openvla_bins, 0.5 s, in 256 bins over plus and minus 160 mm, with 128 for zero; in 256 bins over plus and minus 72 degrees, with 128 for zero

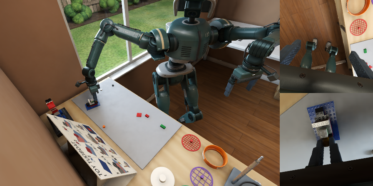R -312 37 1060, 1 79 61, -48 -53 70, 14. L 452 -11 699, 4 73 68, -96 22 -18, 110. Base. Camera 797, -4 -73 -68

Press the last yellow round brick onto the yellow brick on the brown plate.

128 131 131 137 130 125 1 128 128 128 128 128 128 255 128 128 128
